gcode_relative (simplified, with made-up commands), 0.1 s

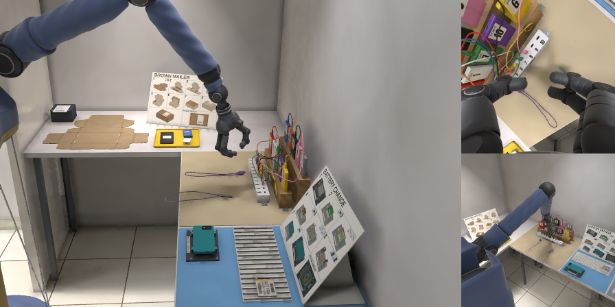R 260 -1048 200, 10 -31 -95, -72 64 -28, 36, tips 0 -30 158, 15 28 160, -15 28 160. Base. Camera -1538 -1182 1012, 91 8 -42, 10 -99 3

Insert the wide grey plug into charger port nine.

G91 G1 X-2.4 Y12.9 Z-7.2 A3.8 B-1.3 C-10.9 S35.9
